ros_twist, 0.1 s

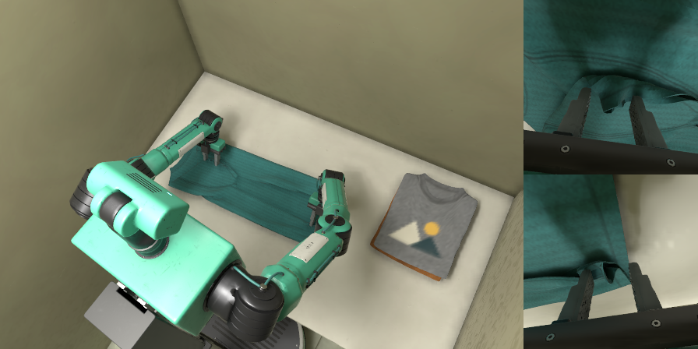R 500 -112 31, -56 -6 -82, 10 -100 0, 40. L 496 402 40, -34 -3 -94, 10 -99 0, 44. Base. Camera 6 -495 1792, 28 35 -89, 58 -80 -13

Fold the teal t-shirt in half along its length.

right_twist: {linear: {x: 0.005, y: 0.001, z: 0.007}, angular: {x: -0.02, y: -0.06, z: 0.00}}
right_gripper: {position: 0.040}
left_twist: {linear: {x: -0.001, y: -0.004, z: 0.003}, angular: {x: 0.00, y: 0.00, z: 0.00}}
left_gripper: {position: 0.044}
cmd_vel: {linear: {x: 0.000, y: 0.000}, angular: {z: 0.00}}
